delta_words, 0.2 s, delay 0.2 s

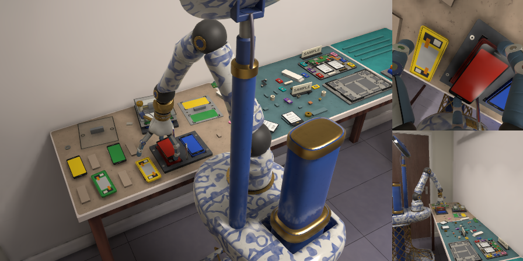R -179 991 1075, -17 98 -8, 87 18 45, 138, tips 0 -80 146, 65 37 146, -66 38 141. Base. Camera 1046, -2 64 77, 100 4 0

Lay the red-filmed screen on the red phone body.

R down 2 tipnear 1 tipleft 1 close 3t500500500i496500501m502499499 B500500500
